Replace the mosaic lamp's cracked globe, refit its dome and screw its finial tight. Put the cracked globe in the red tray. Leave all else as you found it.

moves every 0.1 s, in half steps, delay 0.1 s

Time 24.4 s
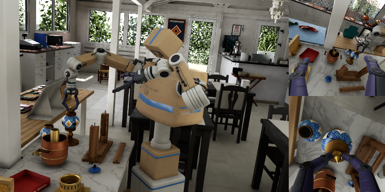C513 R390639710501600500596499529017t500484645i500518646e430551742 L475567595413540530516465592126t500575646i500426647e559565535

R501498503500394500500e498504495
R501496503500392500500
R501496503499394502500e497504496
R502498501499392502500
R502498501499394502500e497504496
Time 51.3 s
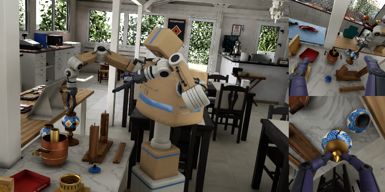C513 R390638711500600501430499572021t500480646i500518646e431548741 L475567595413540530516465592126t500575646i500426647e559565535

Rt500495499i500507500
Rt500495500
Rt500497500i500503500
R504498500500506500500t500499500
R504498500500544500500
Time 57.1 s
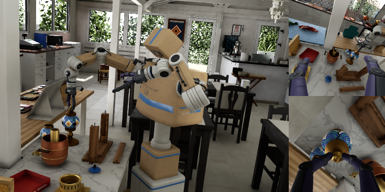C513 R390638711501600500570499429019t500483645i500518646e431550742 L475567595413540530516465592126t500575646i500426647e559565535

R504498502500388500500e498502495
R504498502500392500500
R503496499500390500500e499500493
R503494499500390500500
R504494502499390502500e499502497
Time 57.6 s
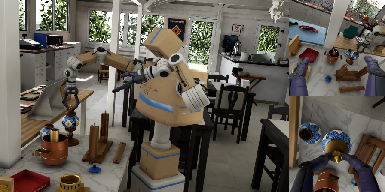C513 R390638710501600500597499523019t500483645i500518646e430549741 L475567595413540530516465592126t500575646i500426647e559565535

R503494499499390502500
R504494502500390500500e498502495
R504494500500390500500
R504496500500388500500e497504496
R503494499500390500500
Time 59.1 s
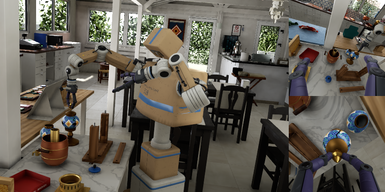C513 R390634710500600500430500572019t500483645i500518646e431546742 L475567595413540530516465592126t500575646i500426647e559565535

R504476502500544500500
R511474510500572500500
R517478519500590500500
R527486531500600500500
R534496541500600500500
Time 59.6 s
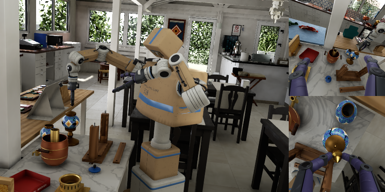C513 R392629713500600500481500598019t500483645i500518646e432546745 L475567595413540530516465592126t500575646i500426647e559565535

R537500547500602500500e518506551
R539500548500604500500e520504550
R540502546500602500500e520514550
R538508545501600498500e519522547
R536514544501602498500e520524545
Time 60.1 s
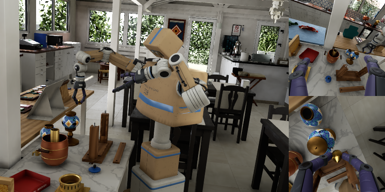C513 R401631725499600500567500574019t500483645i500518646e438549760 L475567595413540530516465592126t500575646i500426647e559565535

R534522541500602500500e519522538
R532530535500602500500t500519492i500470485e518526536
R529538532501602498500e515528529
R522546524501602498500e508528520
R515550516500602500500
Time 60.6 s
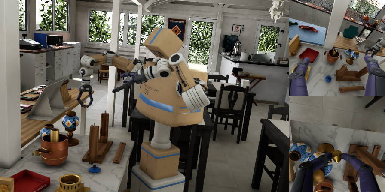C513 R409639735500600500599500490019t500482645i500518646e443557772 L475567595413540530516465592126t500575646i500426647e559565535

R511554510500600500500
R508554506500602500500
R505554503500600500500
R503554499499590502500
R503554499499560502500
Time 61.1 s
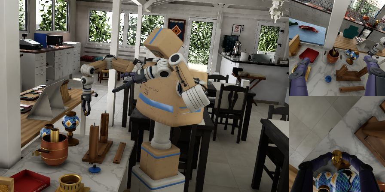C513 R410653737501600500559500419019t500482645i500518646e443564773 L475567595413540530515465592126t500575646i500426647e559565535

R503554499500530500500
R503552499e491528491 Le499502497
R503544499499502502500e495530493
R504538502
R502530501
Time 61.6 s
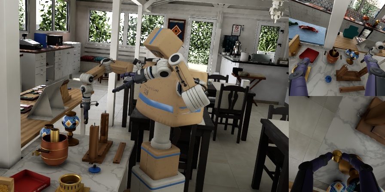C513 R410669737501600500533500406019t500482645i500518646e441570771 L475567595413540530516465592126t500575646i500426647e559565535

R503520499
R503512499
R503504499
hold
hold
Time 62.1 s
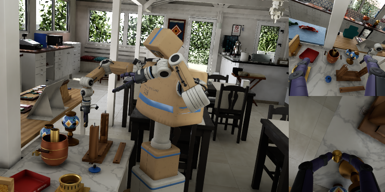C513 R410674737501600500533500406019t500482645i500518646e440572769 L475567595413540530516465592126t500575646i500426647e559565535

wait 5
R502516501
R502538501
R503558499
R503564499499500502500
R502558501
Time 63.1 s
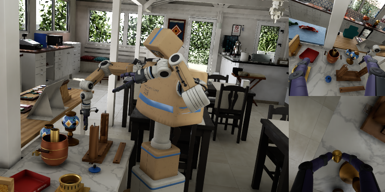C513 R410680737501600500533500406019t500482645i500518646e438575767 L475567595413540530515465592126t500575646i500426647e559565535

R502544501
R503528499
R503516499
R503510499
R502510501
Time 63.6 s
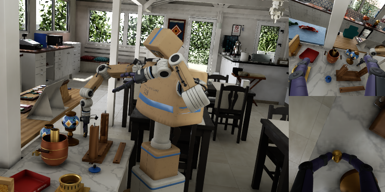C513 R410693737500600500533500406019t500482645i500518646e436581762 L475567595413540530516465592126t500575646i500426647e559565535

R502506501
hold
hold
hold
R503496499t500510497i500484494
Rt500501500i500499500
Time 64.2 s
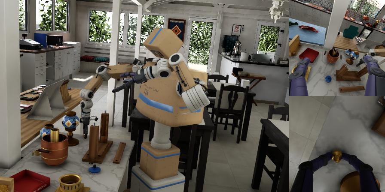C513 R410695737500600500533500406019t500482645i500518646e436582762 L475567595413540530516465592126t500575646i500426647e559565535

Rt500498500i500502500
Rt500496499i500504500
Rt500490500i500510500
Rt500476500i500524500
Rt500474500i500527500
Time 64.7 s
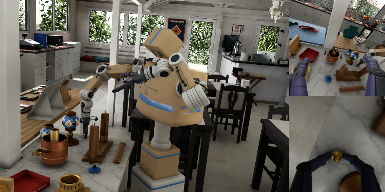C513 R410695737500600500533500406029t500477645i500522646e436582762 L475567595413540530516465592126t500575646i500426647e559565535

Rt500481500i500520500
Rt500492500
hold
hold
hold
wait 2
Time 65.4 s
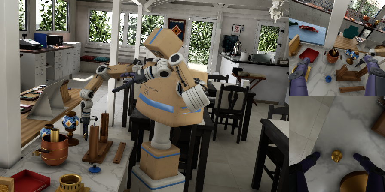C513 R410695737500600500533500406080t500451646i500548647e436582762 L475567595413540530516465592126t500575646i500426647e559565535

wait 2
R502490501
R502478501
R503462499
R501446498
R503428499
R503412499
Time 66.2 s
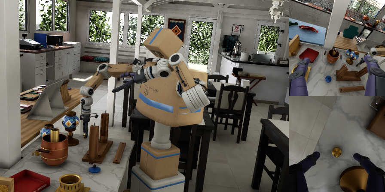C513 R410688737500600500533500406080t500451646i500548647e437579765 L475567595413540530516465592126t500575646i500426647e559565535

R501402498500500500500
R500398496500502500500
R496398489501502503500
R492402480499504506500
R485402471497506510500
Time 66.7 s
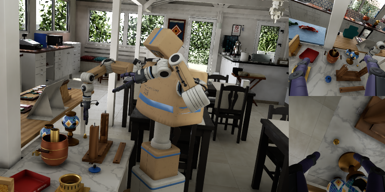C513 R410664736498600499532500405080t500451646i500548647e442570773 L475567595413540530516465592126t500575646i500426647e559565535

R482406464498508513500
R475412455498510514500e486458478
R472422444496512518500e483450472
R467434435496512522500e480450464
R464450432495514524500e476462457
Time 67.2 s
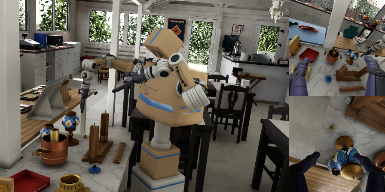C513 R403640725485599496525500403080t500451646i500548647e442561771 L475567595413540530515465592126t500575646i500426647e559565535

R468466438494514522500e478474458
R476478453496510518500
R486486469496506513500
R495492487
hold
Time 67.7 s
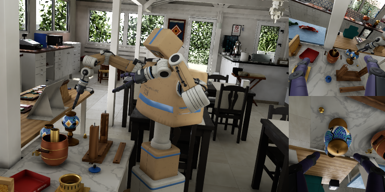C513 R395632711467594495515500401080t500451646i500548647e437555762 L475567595413540530515465592126t500575646i500426647e559565535

hold
hold
hold
R494522499
R486546498502500501500
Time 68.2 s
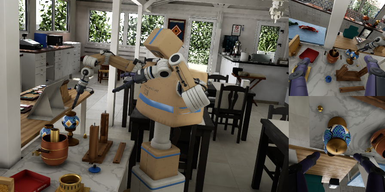C513 R395633711467594495515500401080t500451646i500548647e437555762 L475567595413540530516465592126t500575646i500426647e559565535

R483550498
R487538498
R494526499
R496518500
hold
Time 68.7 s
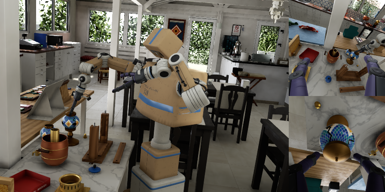C513 R391644711467594496514501401080t500451646i500548647e435559759 L475567595413540530516465592126t500575646i500426647e559565535

R502500501
hold
R503498499
Rt500506500i500495500
hold
Ri500495500
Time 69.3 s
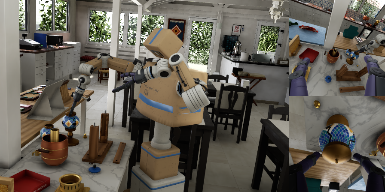C513 R390645710467594495515500401079t500452646i500548647e434560759 L475567595413540530516465592126t500575646i500426647e559565535

Rt500502500i500495500
Rt500504500i500495500
Rt500504500i500495500
Rt500505500i500499500
Rt500503500i500494500
Rt500507499i500487498
Rt500510498i500481497
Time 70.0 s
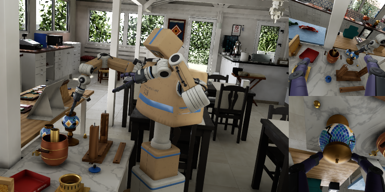C513 R390645710467594495515500401066t500459646i500542647e434560759 L475567595413540530516465592126t500575646i500426647e559565535

R502494501t500511498
R502484501t500513498i500482497
R503468499
R504448500
R507436495e504466495
R521450470501508498500
